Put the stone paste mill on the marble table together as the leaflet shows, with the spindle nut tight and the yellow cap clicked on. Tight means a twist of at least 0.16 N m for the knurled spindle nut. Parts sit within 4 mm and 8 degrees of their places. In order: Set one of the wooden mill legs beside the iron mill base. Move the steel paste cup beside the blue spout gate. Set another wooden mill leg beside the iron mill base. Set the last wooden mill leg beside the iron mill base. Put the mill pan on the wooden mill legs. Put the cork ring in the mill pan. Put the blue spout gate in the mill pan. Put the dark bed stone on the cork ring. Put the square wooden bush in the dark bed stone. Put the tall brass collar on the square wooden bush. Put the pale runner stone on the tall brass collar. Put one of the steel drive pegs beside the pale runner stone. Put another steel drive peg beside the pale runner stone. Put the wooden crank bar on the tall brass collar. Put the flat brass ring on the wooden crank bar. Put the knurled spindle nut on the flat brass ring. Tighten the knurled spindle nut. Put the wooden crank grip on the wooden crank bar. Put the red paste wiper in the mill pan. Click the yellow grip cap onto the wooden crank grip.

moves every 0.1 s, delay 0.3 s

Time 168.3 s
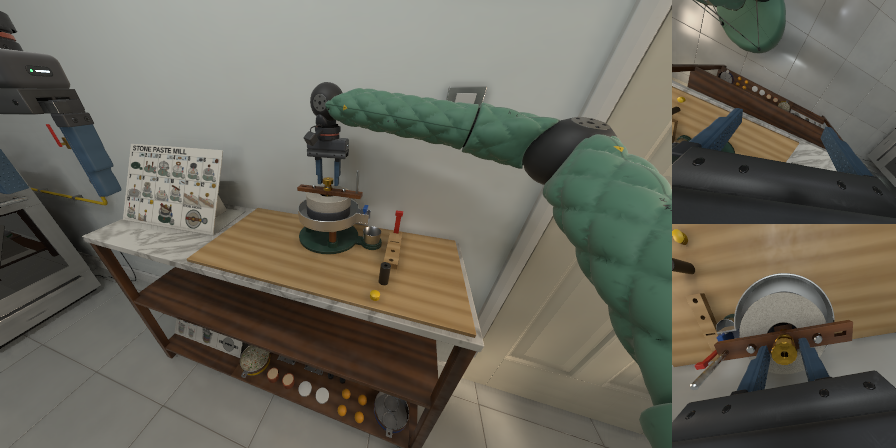C530 R493560413500600499401500516041e603522351 L419525311500600500400500506110e314517262

R502499499500469500500
hold
hold
R500498499500500500460
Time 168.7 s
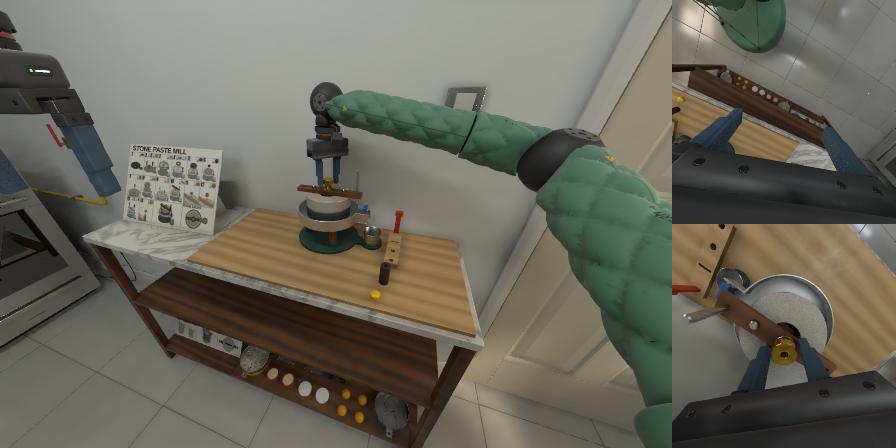C530 R493560412500600499419499442041e602526352 L419525311500600500400500506110e314517262

hold
hold
hold
R501499499500504500500
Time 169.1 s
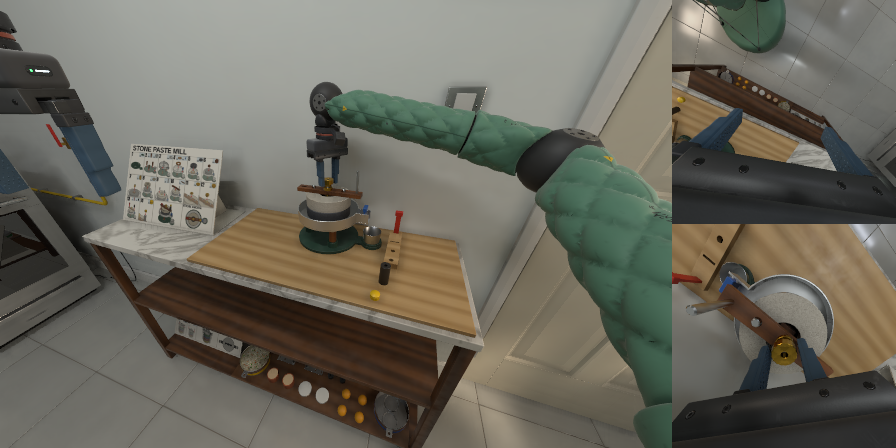C530 R493560412500600499419499441030e602526352 L419525311500600500400500506110e314517262

R501499499500523500500
R501499499500543500500
R501499499500552499500
R501499499500554499500e495490499
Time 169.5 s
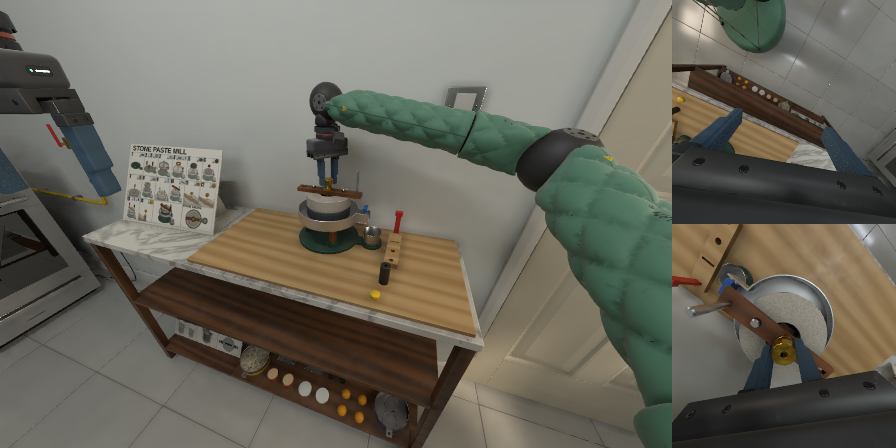C530 R493560412500600499411499454030e602526352 L419525311500600500400500506110e314517262

R501499499500554499500
R501499499500554499500
R502499499500554499500
R502499499500551499500e494490499
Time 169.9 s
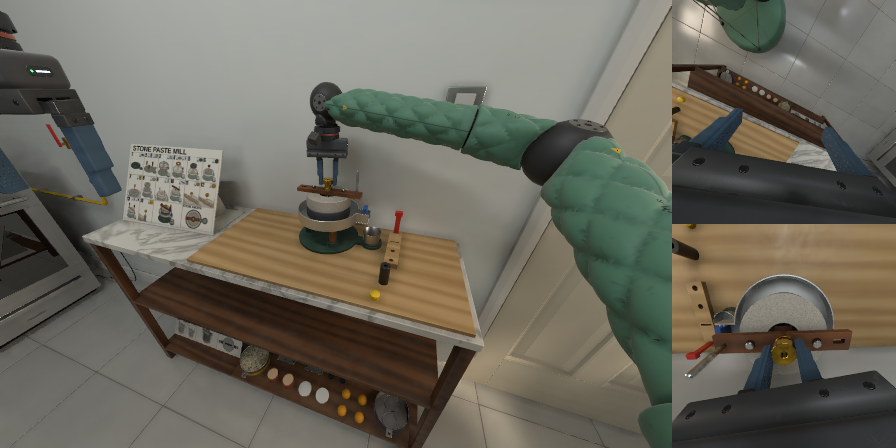C530 R493560412499600499402500522030e603523351 L419525311500600500400500506110e314517262

R502498499500538499500
R501498499500525499500
R501498499500520499500
R501498499500518499500
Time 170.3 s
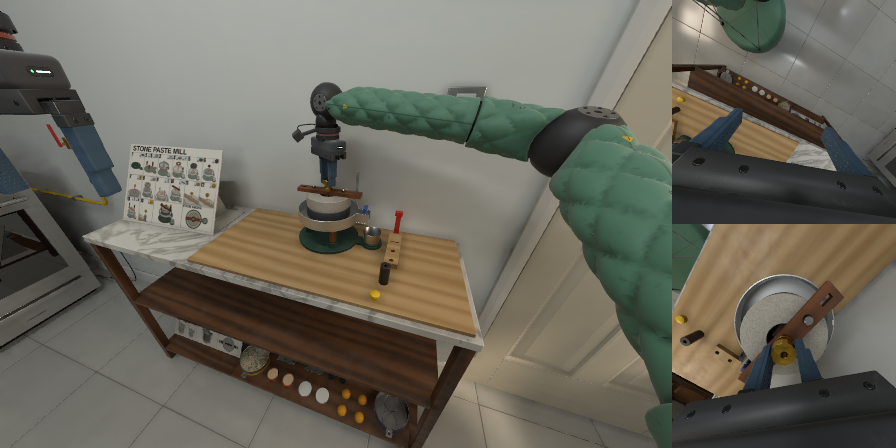C530 R493560413499600499450500587030e603517350 L419525311500600500400500506110e314517262

R501498499500517499500
R501498499500520499500
R501498499500533499500e493494500
R502498499500546499500
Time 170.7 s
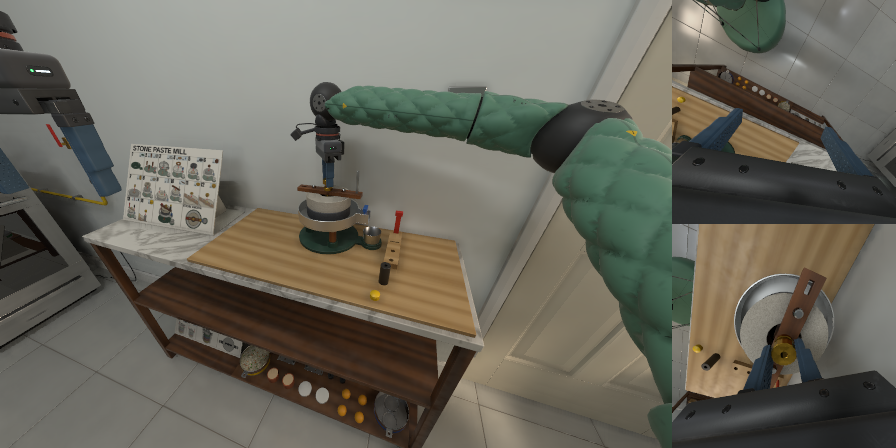C530 R493560413500600500477500597030e602515349 L419525311500600500400500506110e314517262

R502498499500553499500e492488498
R501498499500555499500
R501498498500555499500
R501498499500550499500e490487498
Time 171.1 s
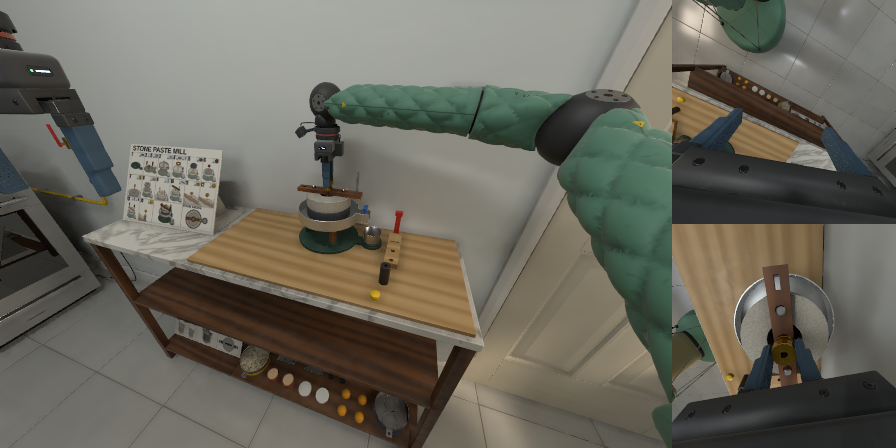C530 R493560413500600499539500592030e602510347 L419525311500600500400500506110e314517262

R501498499500530499500
hold
hold
hold
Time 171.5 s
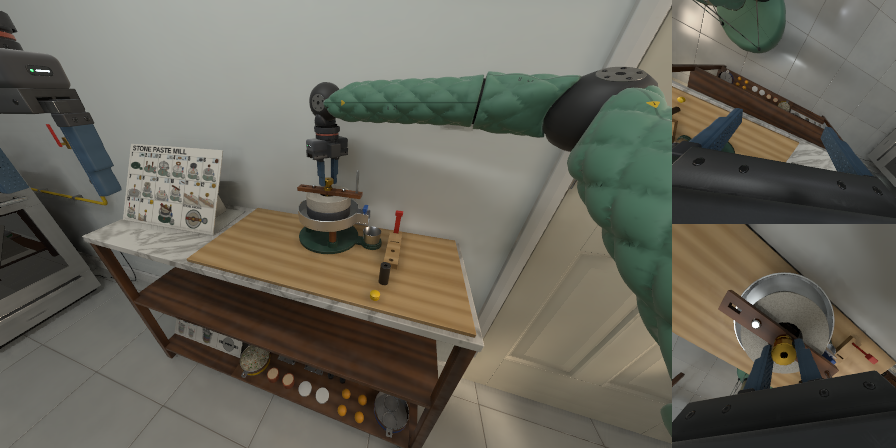C530 R493560413500600499588500547030e601504345 L419525311500600500400500506110e314517262

R502498499500500500511
hold
hold
hold
R500499498500488500500
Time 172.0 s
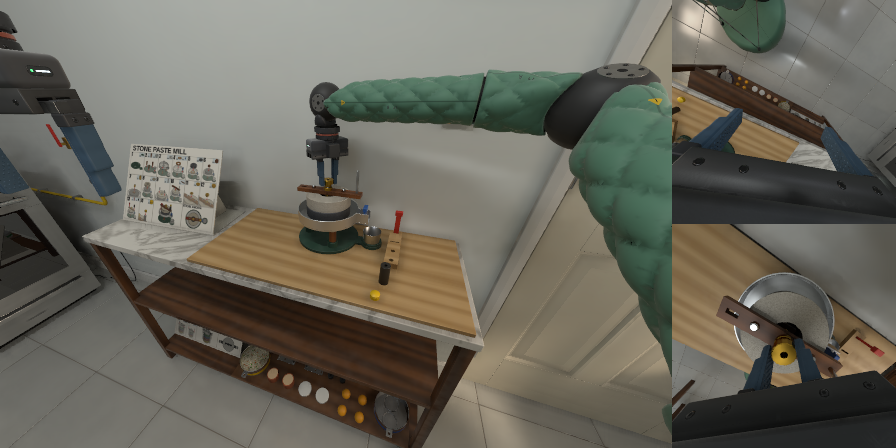C530 R493560413500600499589501546031e601504345 L419525311500600500400500506110e314517262

R500499498500466500500
R501499499500451500500
R502499500500448501500e497517508
R501498499500446501500
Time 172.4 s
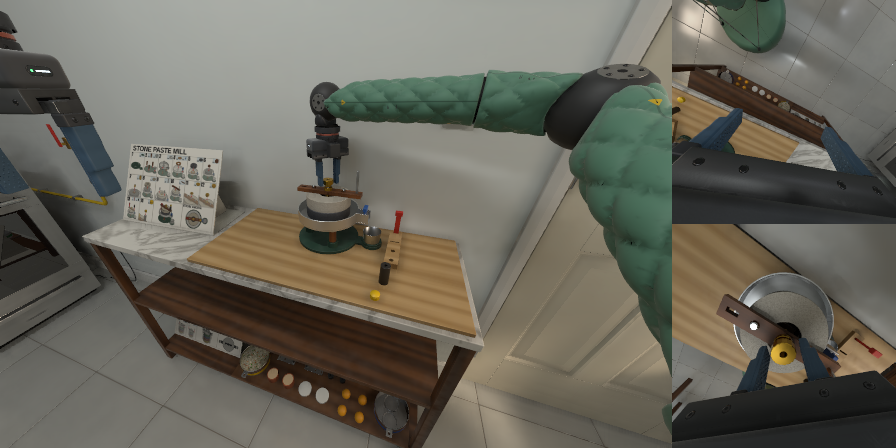C530 R493560412501600499581500559041e601507346 L419525311500600500400500506110e314517262

R501498498500445500500
R500499498500446501500
R501499499500447501500e496516507
R501499499500446500500
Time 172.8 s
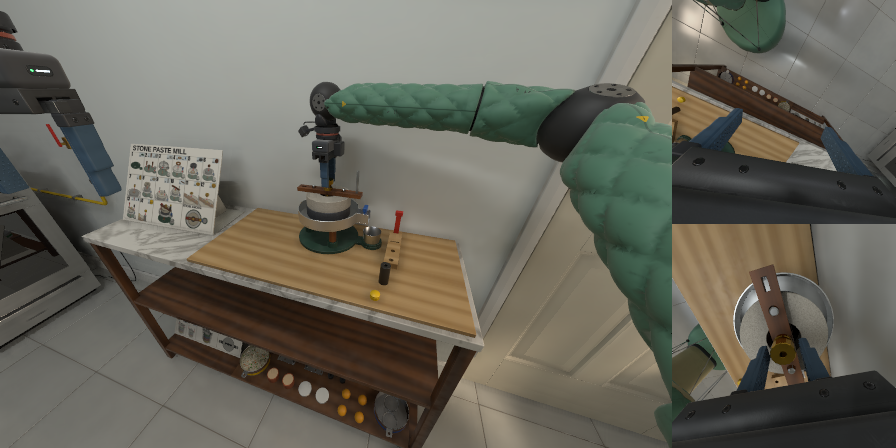C530 R493560412501600499514501599041e602513348 L419525311500600500400500506110e314517262

R501498499500447500500
R501499499499446501500
R501498499499446501500e495514506
R501499499500446500500
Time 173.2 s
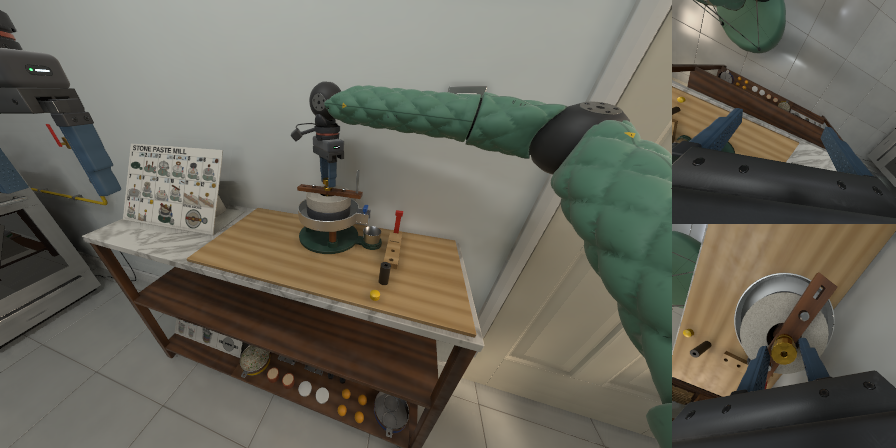C530 R493560412500600500445501584041e602517350 L419525311500600500400500506110e314517262

R501499498500446500500
R501499498500446501500e495512505
R501498499500446501500
R501498499500458500500
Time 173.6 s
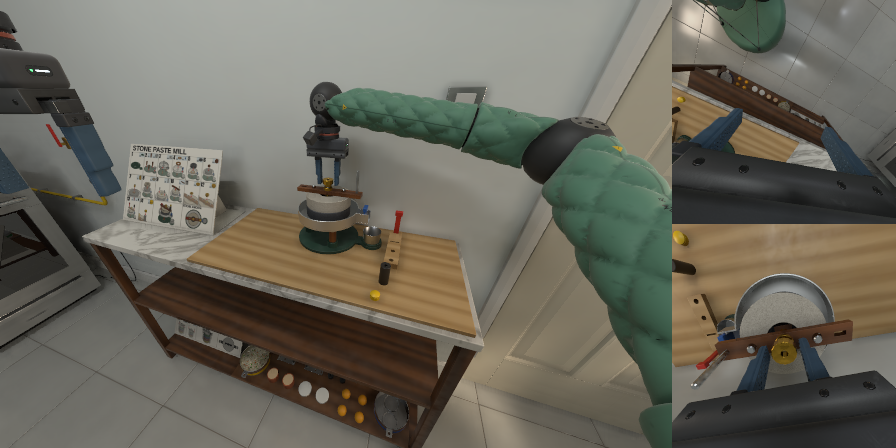C530 R493560412501600499400501506041e602524352 L419525311500600500400500506110e314517262

R501499499500481500500
hold
hold
R500498499500500500460
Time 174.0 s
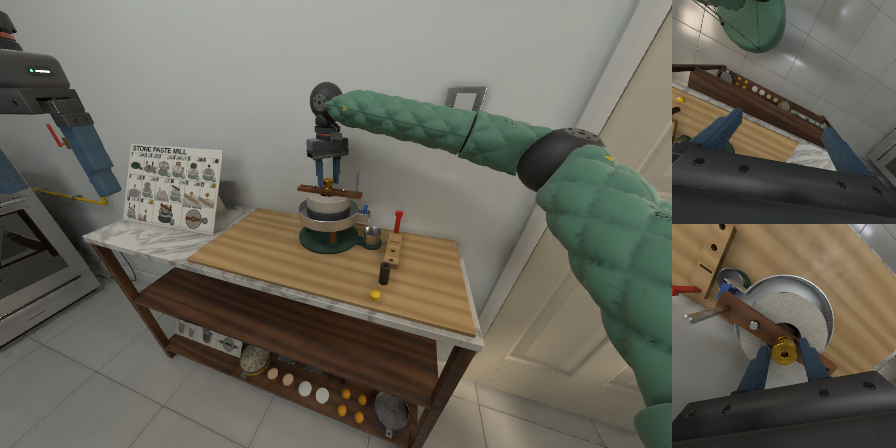C530 R493560412500600499419500442041e602527352 L419525311500600500400500506110e314517262

hold
R501499499
hold
hold
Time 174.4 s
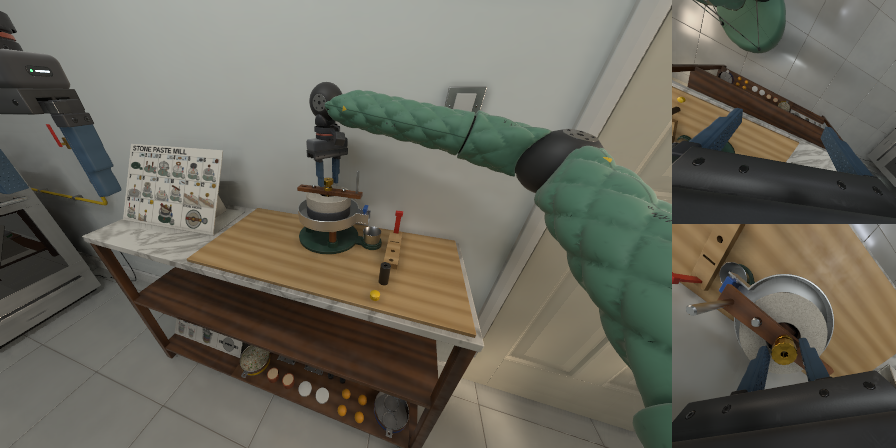C530 R493560412500600499419500441031e602527353 L419525311500600500400500506110e314517262

hold
R501499499500513500500
R501499499500535500500
R501499499500549500500e496492499
R501499499501554499500
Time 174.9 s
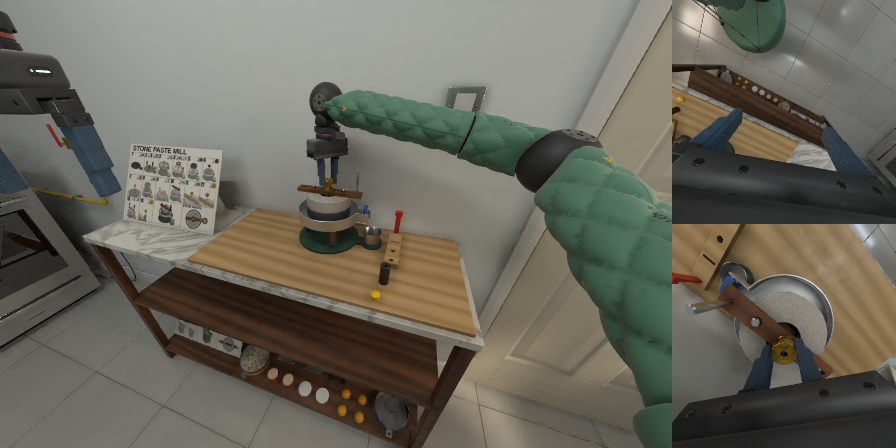C530 R493560413500600499415500447031e602526352 L419525311500600500400500506110e314517262

R501499499501555499500
R501499499500554499500
R501499498500554499500
R501499498500553499500e494489499
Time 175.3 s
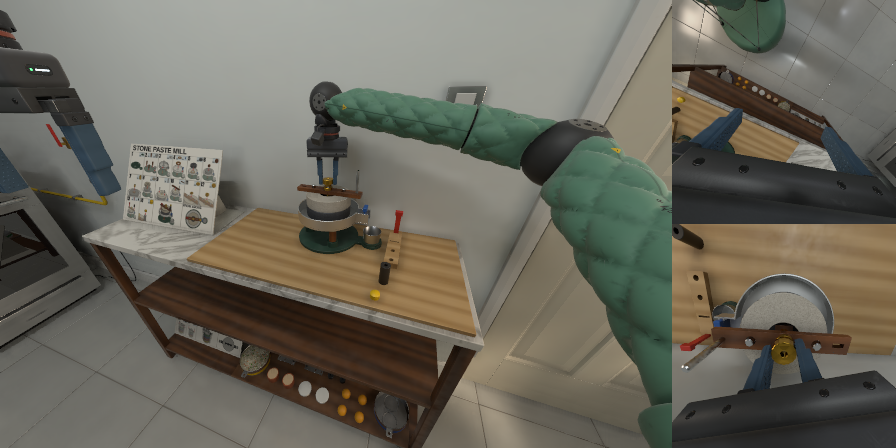C530 R493560413500600499403500522031e602522351 L419525311500600500400500506110e314517262

R501499499500555499500
R501499499500555499500
R501499499500553499500
R501498499500554499500e493488498
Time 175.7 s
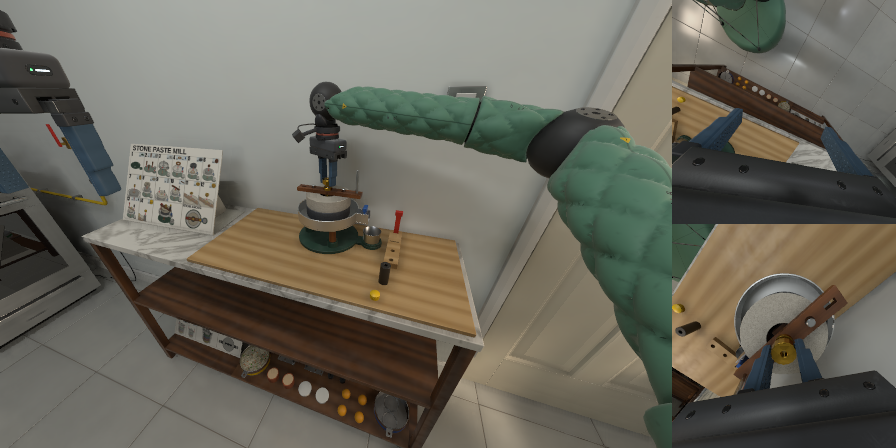C530 R493560413500600499451501587031e602517350 L419525311500600500400500506110e314517262

R501498499500554499500
R501498499500554499500
R501498499500553500500
R501498499501554500500e492487497
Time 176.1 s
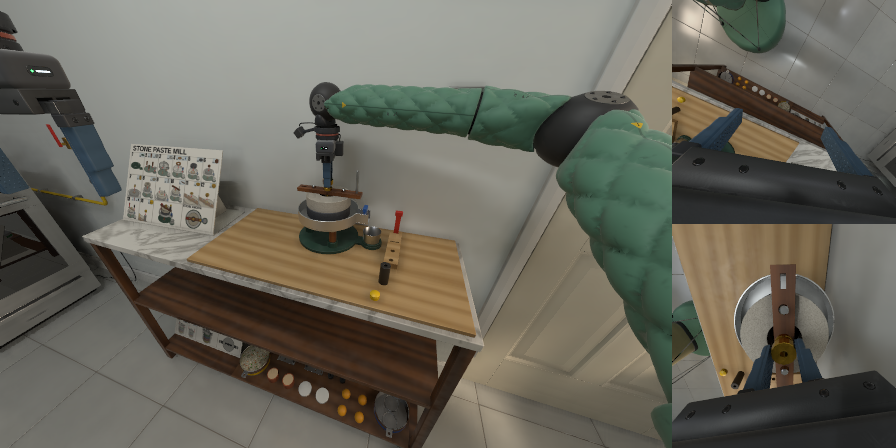C530 R493560413501600499531501595031e602511348 L419525311500600500400500506110e314517262

R501498499501542499500
R501498499500520499500
R501498499500505500500
hold
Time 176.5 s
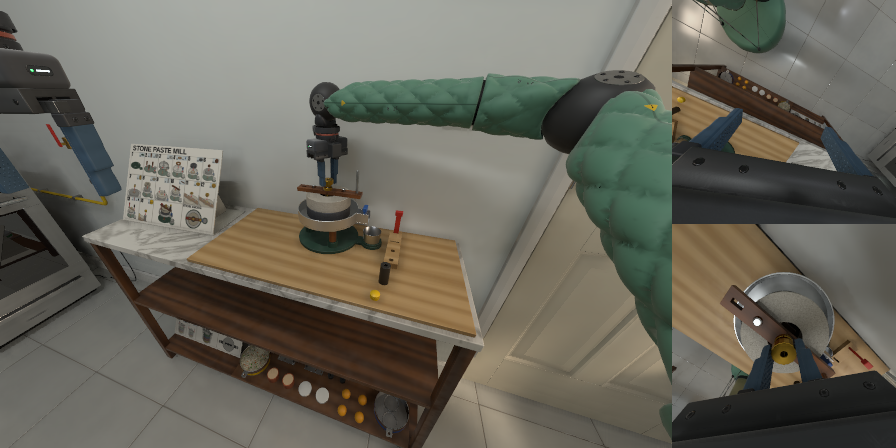C530 R493560412500600499584500554031e601506346 L419525311500600500400500506110e314517262

hold
R501498499501500500511
hold
R501498499500500500500
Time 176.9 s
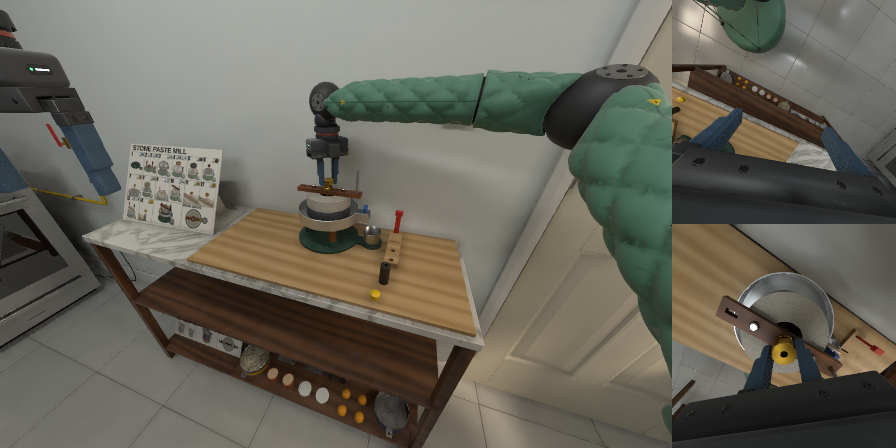C530 R493560412501600499589500545031e600504345 L419525311500600500400500506110e315517262

hold
R501499499500488500500
R501499499500466501500
R501499499500451501500e499518508
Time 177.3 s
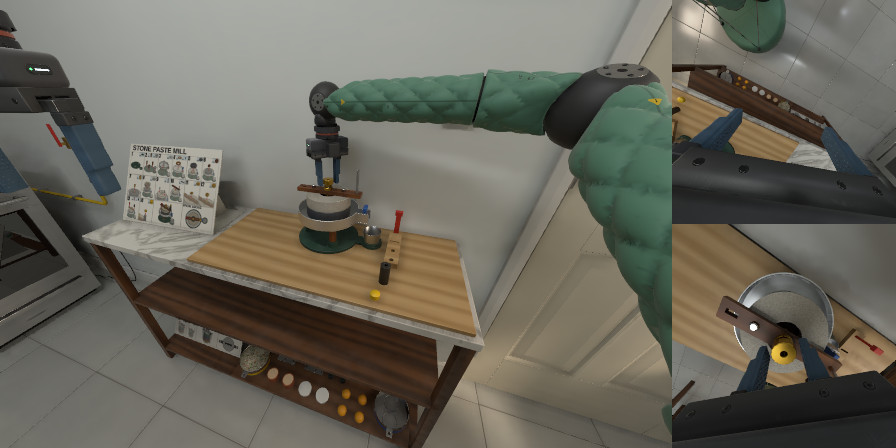C530 R493560413501600499589500545042e600504345 L419525311500600500400500506110e315517262

R502499499500447501500
R501498498499446501500
R501499498499446500500e495517508
R500499499500445501500
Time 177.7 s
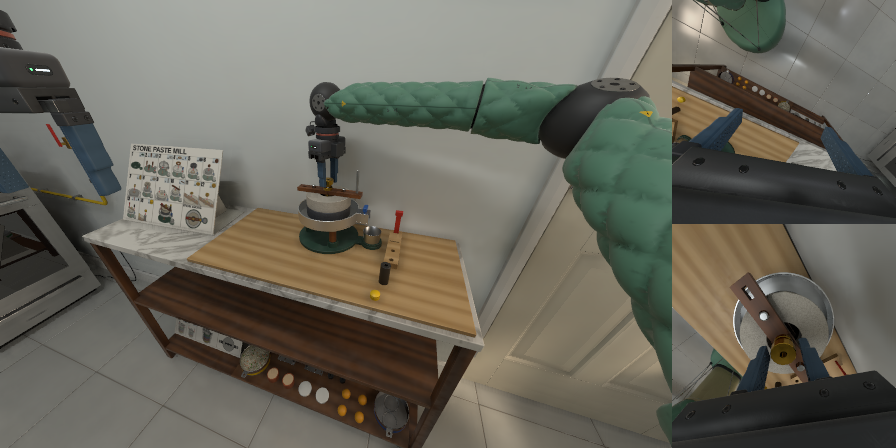C530 R493560413500600499553500585042e601508347 L419525311500600500400500506110e315517262

R500498499500446501500
R501499499500446501500
R501499499500446500500e494513506
R501499499500446500500
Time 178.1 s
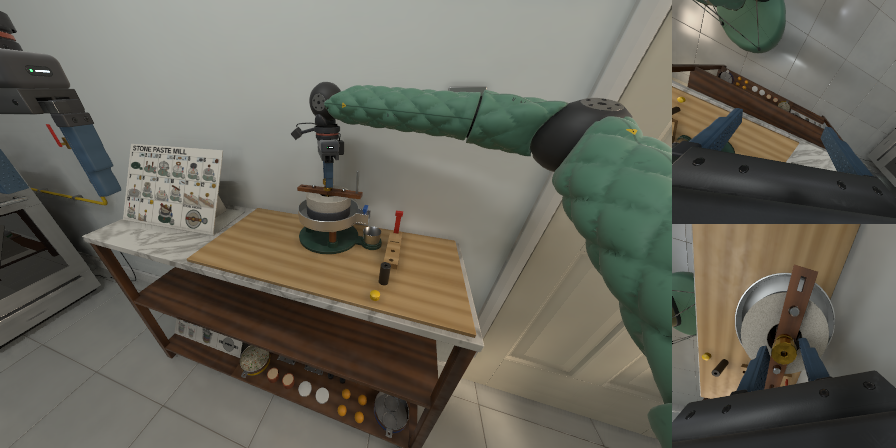C530 R493560412500600499463501593042e602517350 L419525311500600500400500506110e314517262

R501498498499446501500
R501499499499447501500
R501499499500447501500e494511505
R501498499500446500500
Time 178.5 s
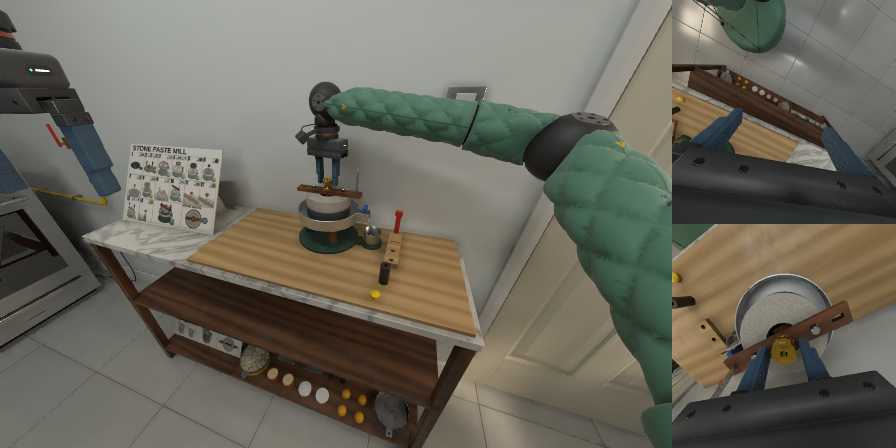C530 R493560412501600499411501545042e602520351 L419525311500600500400500506110e314517262

R501498499500445500500
R501499499499457501500
R501499498500480500500
hold
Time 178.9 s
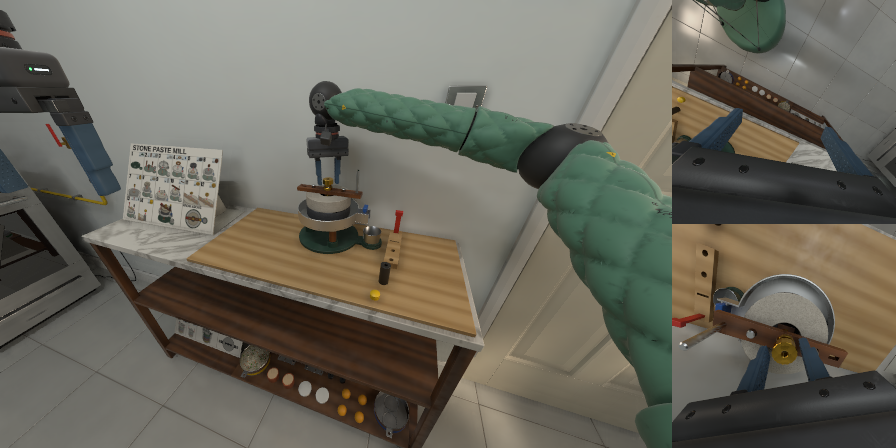C530 R493560412501600499406501466042e602524352 L419525311500600500400500506110e314517262

R501498499500500500500
R501498499500501500460
R501499499500500500460
R501499499500500500460
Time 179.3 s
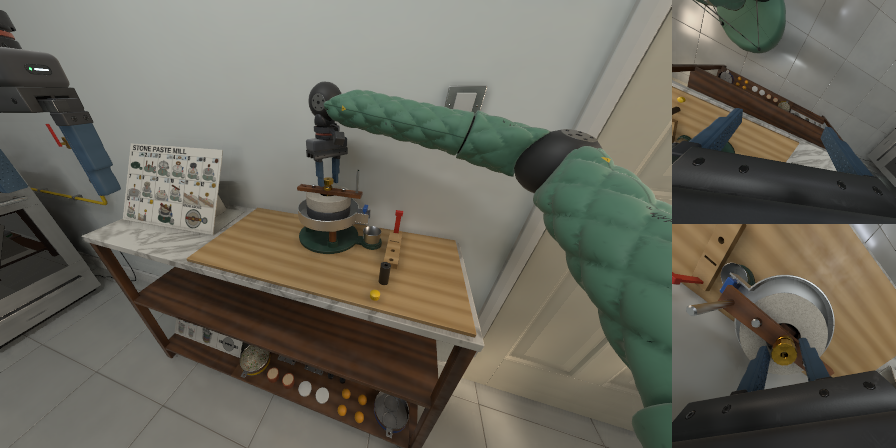C530 R493560412501600499419500441042e602527353 L419525311500600500400500506110e314517262

R501499499500500500490
R501499499500513500490
R501499499500535500490e496495500
R501499499501549500500
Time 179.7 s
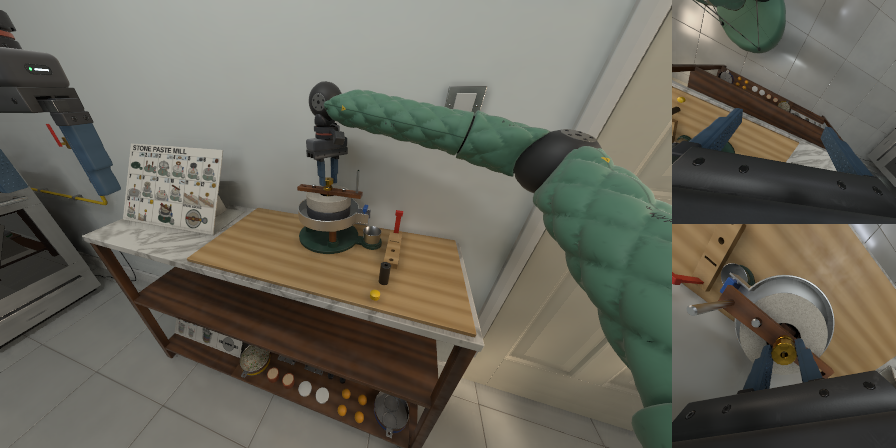C530 R493560412501600499419500441031e602527353 L419525311500600500400500506110e315517262

R501499499501553499500
R501499499500553499500
R501499499501553499500e494491500
R502498499501555499500
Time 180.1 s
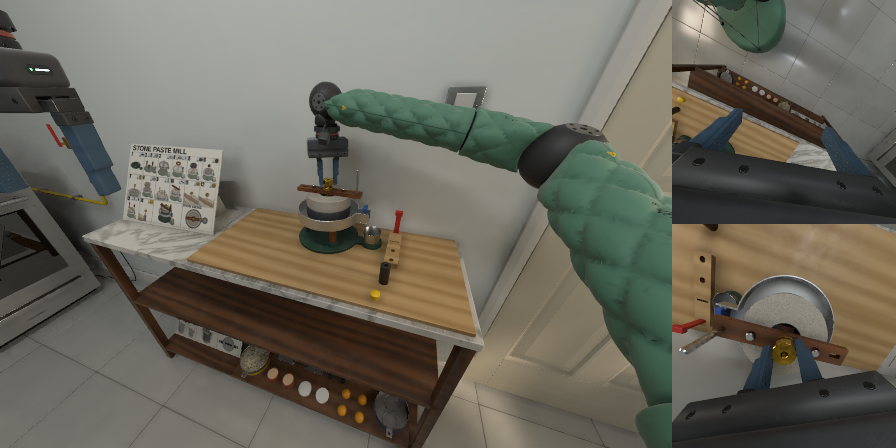C530 R493560412501600498400501503031e602523352 L419525311500600500400500506110e314517262

R502498499500555499500
R502498499500554499500e493489499
R502498499500553498500
R502498499500553498500
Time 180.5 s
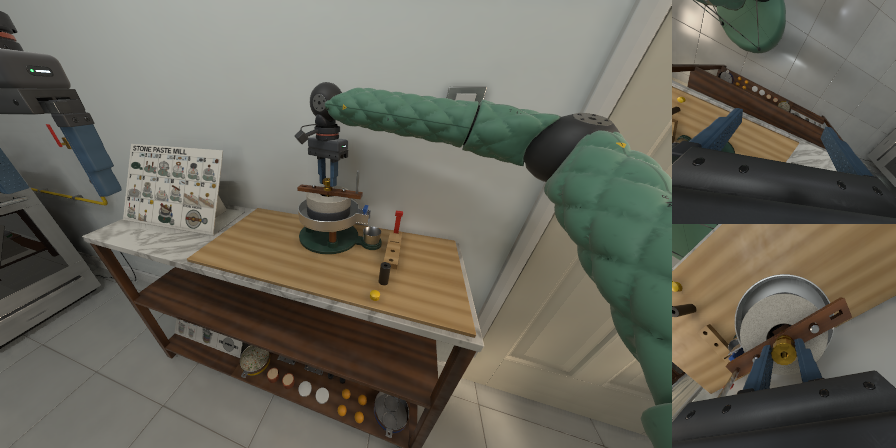C530 R493560412500600499434501575031e603519350 L419525311500600500400500506110e315517262

R502498499500555499500
R502498499500554499500e492487498
R502498499500554499500
R501498498500554499500
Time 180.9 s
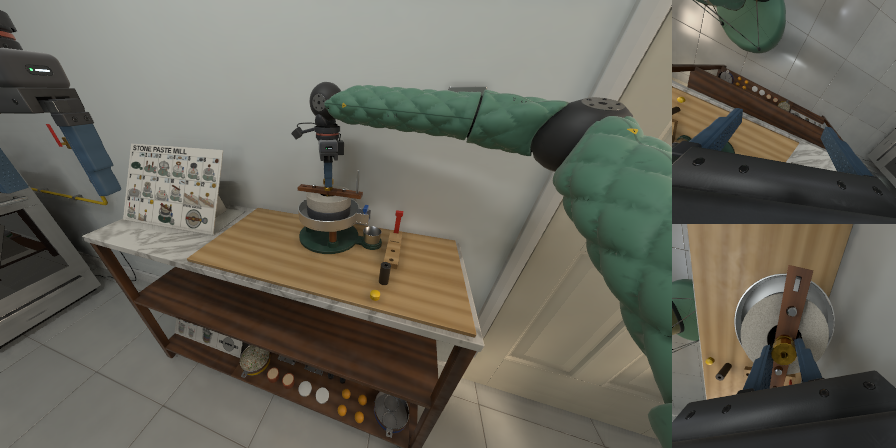C530 R493560413500600499510501599031e602514349 L419525311500600500400500506110e315517262

R501498498500554499500
R502498499500542499500e491489499
R502498499500521499500
hold
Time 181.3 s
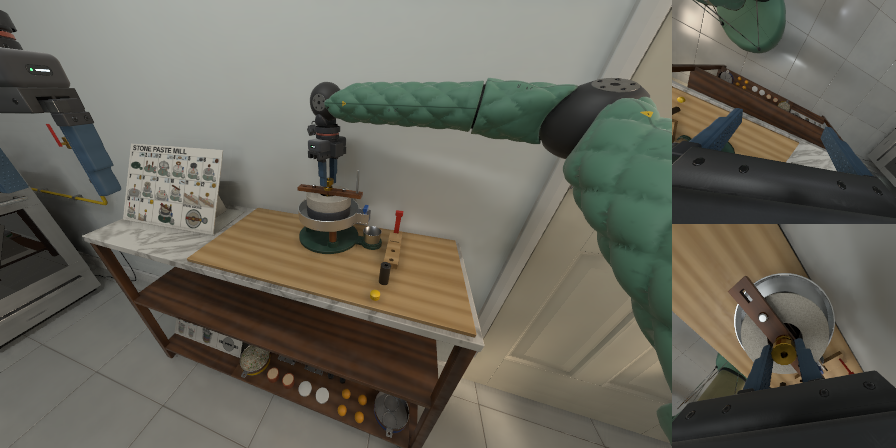C530 R493560413500600499573501569031e602508347 L419525311500600500400500506110e315517262

hold
hold
R501498498500499499510
hold
hold
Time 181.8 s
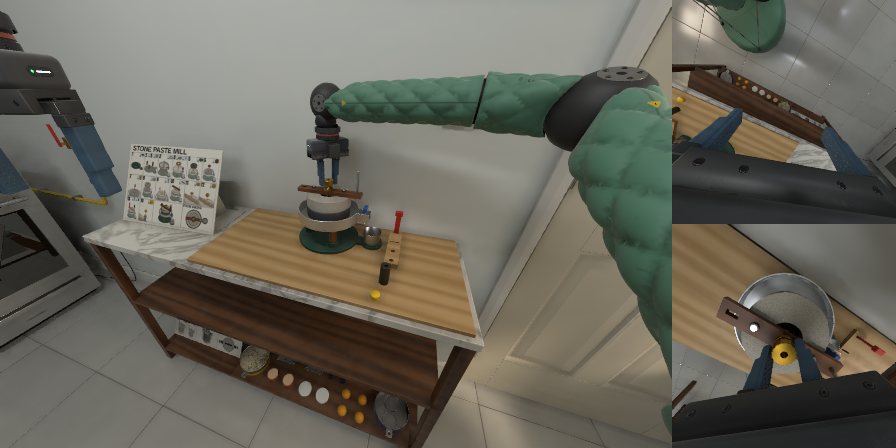C530 R493560413500600499589501545031e601505346 L419525311500600500400500506110e315517262

hold
R501499499500488500500
R501498499500466501500
R501499499500451501500
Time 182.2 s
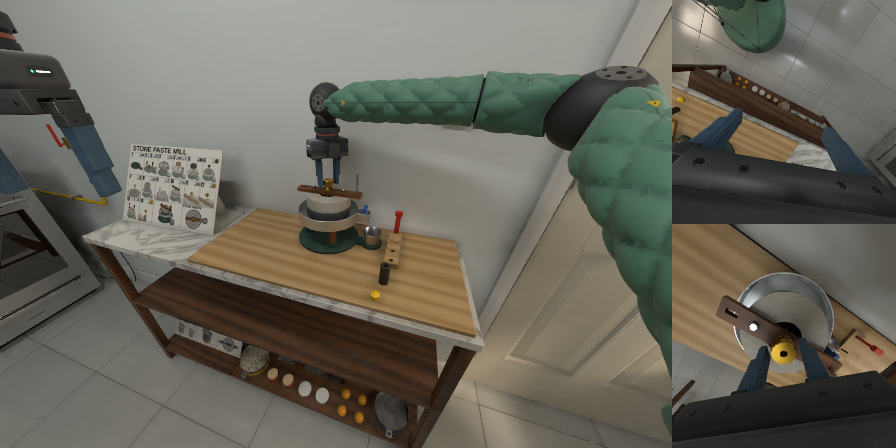C530 R493560412501600499589500546041e601505346 L419525311500600500400500506110e314517262

R501499499500447501500e498517507
R501499499500446501500
R501498499501446500500
R501498499501445500500
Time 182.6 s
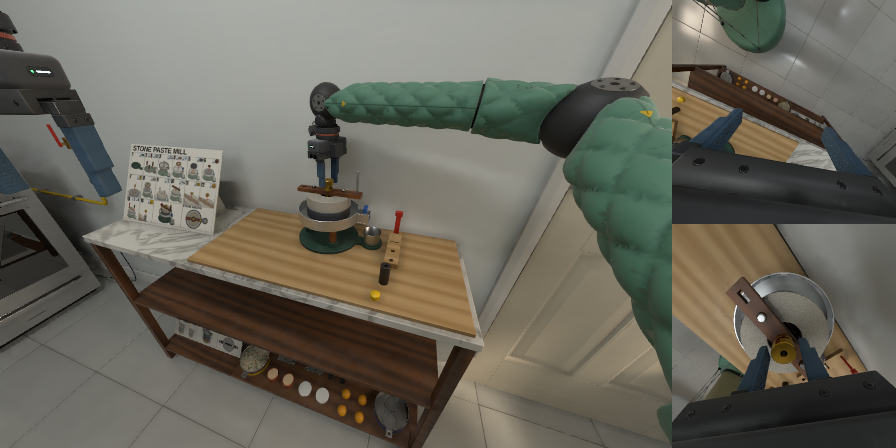C530 R493560412500600499561501579041e602509347 L419525311500600500400500506110e314517262

R501499499500446501500e496516507
R501499499499446501500
R501499499500446500500
R501499498500447500500
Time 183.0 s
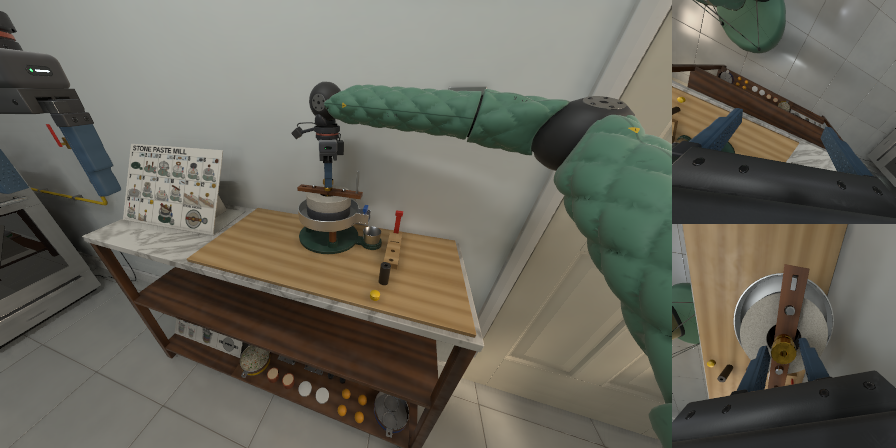C530 R493560413500600500483500598041e602515349 L419525311500600500400500506110e314517262

R500498498500446501500e496513505
R501498499500445501500
R501498499500445500500
R501499499500447500500
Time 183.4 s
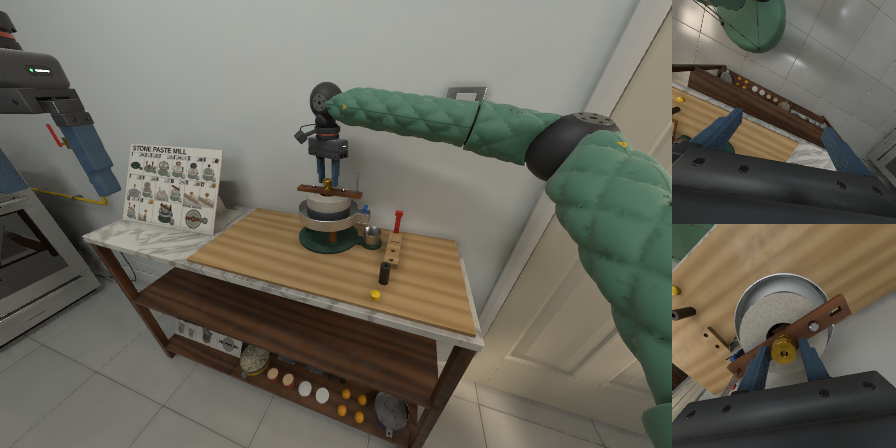C530 R493560412500600500416500555041e603521351 L419525311500600500400500506110e314517262

R501499499500446501500e494512505
R501498499500458501500
R501499498500480500500
hold
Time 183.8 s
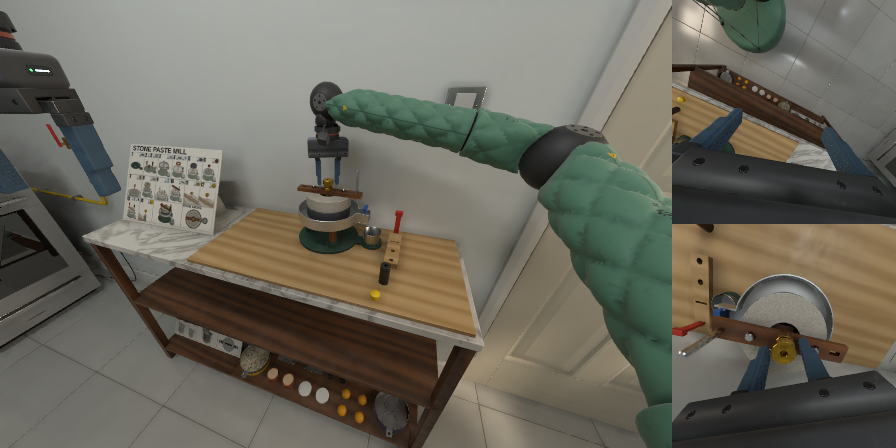C530 R493560412500600499406499466041e603526352 L419525311500600500400500506110e314517262

hold
R501498499500500500460
hold
hold
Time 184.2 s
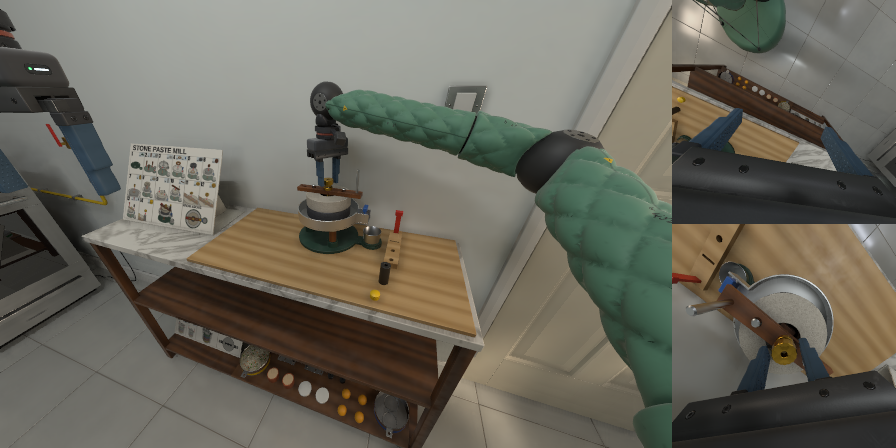C530 R493560412500600499420499441041e603527352 L419525311500600500400500506110e314517262

hold
R501499499500513500500
R501499499500534500500
R501499499500549500500
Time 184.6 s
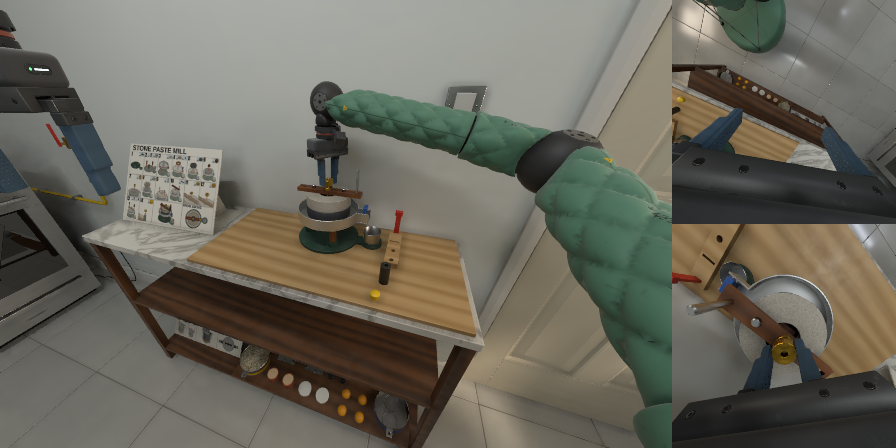C530 R493560412500600499420499440031e603527352 L419525311500600500400500506110e315517262

R501499499500554499500e496491499
R501499499500555499500
R501499499500554499500
R501498499500546499500
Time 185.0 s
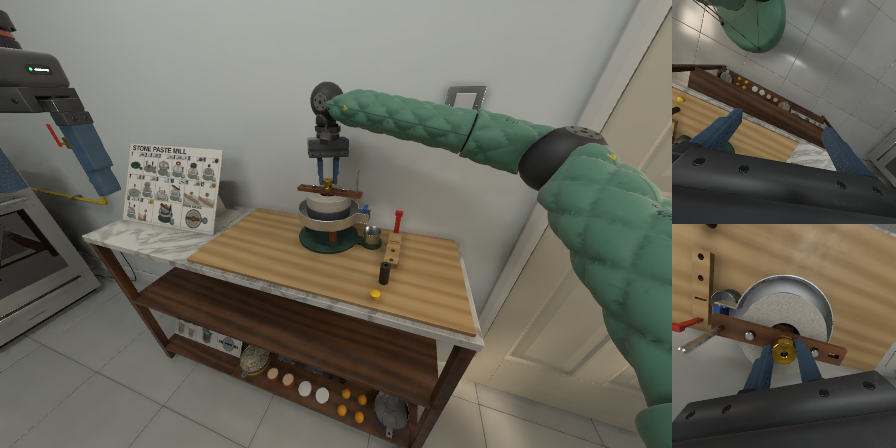C530 R493560412499600499400499501031e603524352 L419525311500600500400500506110e314517262

R501498499500531499500
R501498499500521499500e495495500
R501498499500519500500
R501498499500518500500
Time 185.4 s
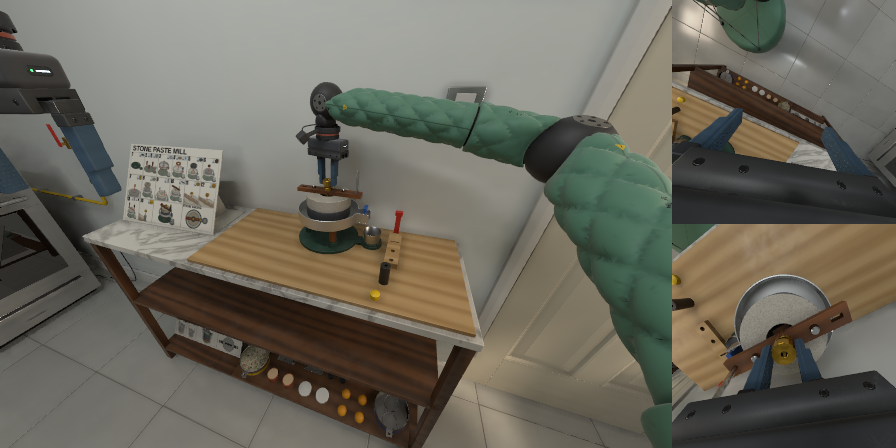C530 R493560412500600499419500559031e603521351 L419525311500600500400500506110e314517262

R502498499500518499500
R502498499500517499500
R501498499500517500500
R501498499500518500500
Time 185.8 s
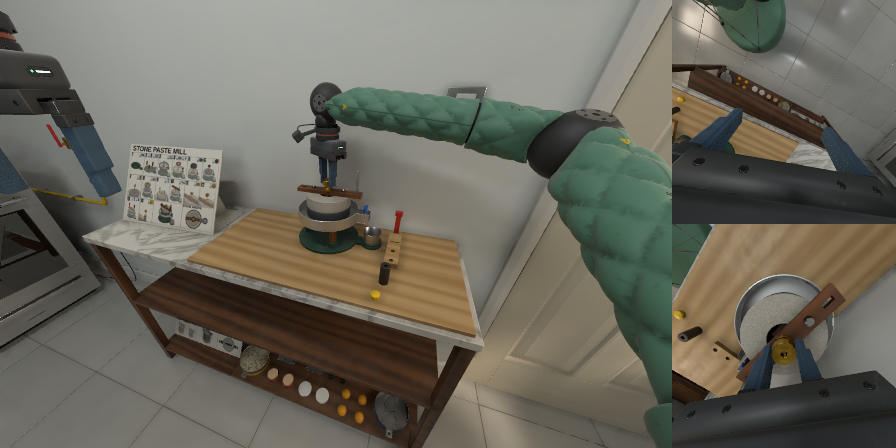C530 R493560412500600500443500582031e603518350 L419525311500600500400500506110e314517262

R501498499500518500500
R501498499500518500500
R501498499500517500500
R501498499500526499500e493494500
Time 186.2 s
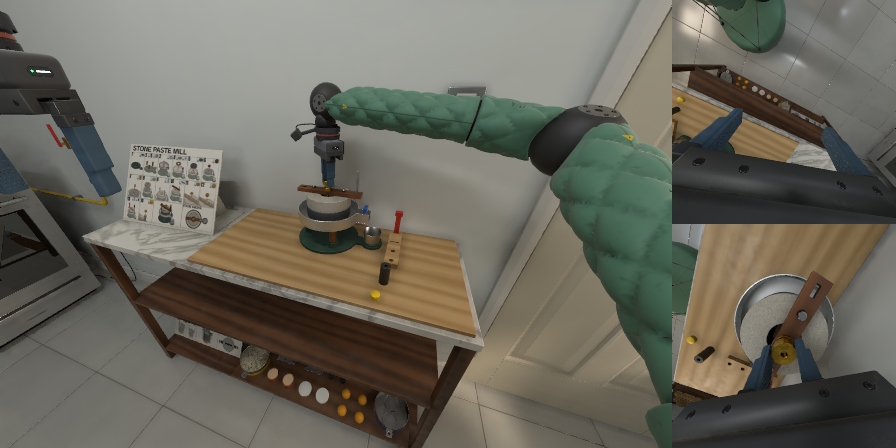C530 R493560412500600500464500593031e603517350 L419525311500600500400500506110e314517262

R502498499500541499500
R501498499500550500500
R501498499500553500500e493488498
R501498499500554499500
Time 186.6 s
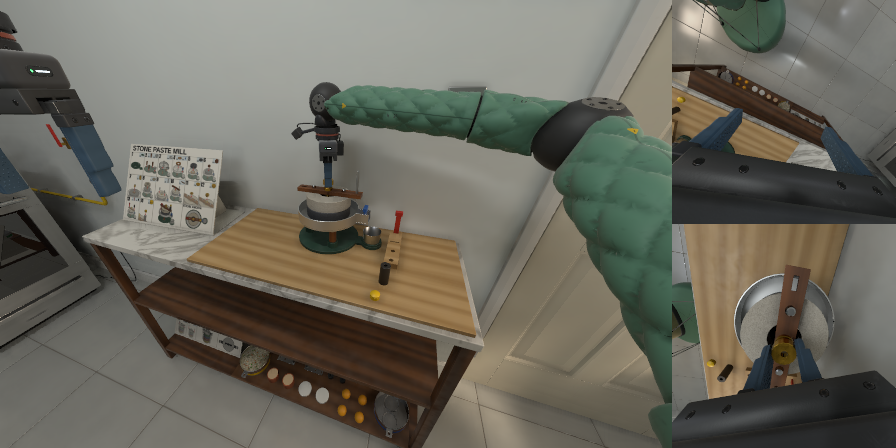C530 R493560412500600500501500600031e602515349 L419525311500600500400500506110e314517262

R502498498500554499500
R501498499500542499500
R501498499500520500500
hold
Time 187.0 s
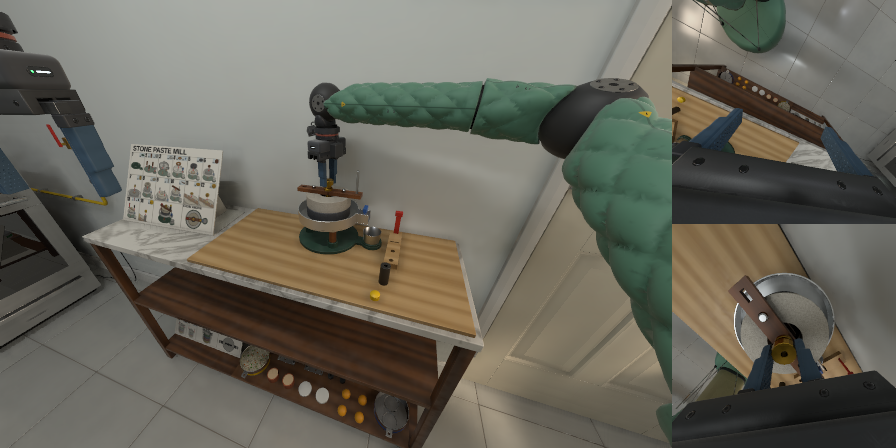C530 R493561413501600499573500569030e601508347 L419525311500600500400500506110e314517262

hold
hold
R501498498500500500511
hold
hold
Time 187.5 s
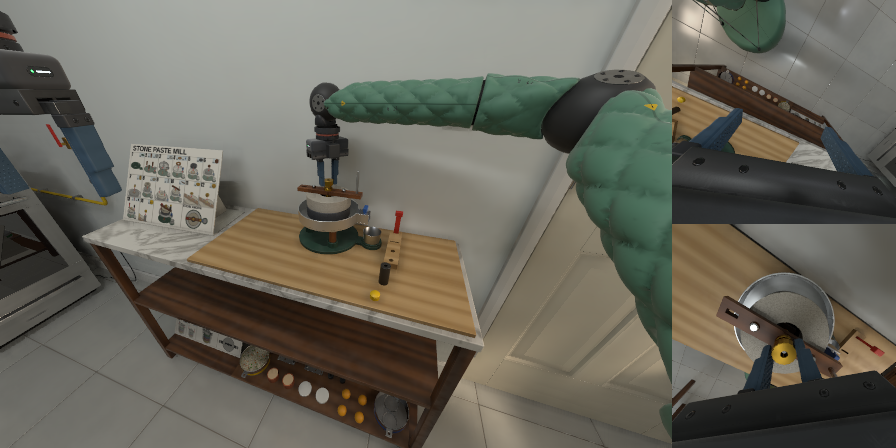C530 R493561413500600499589500546030e601506346 L419525311500600500400500506110e314517262

hold
R501499499500488500500
R501499499500467500500e495511506
R501499500500452501500
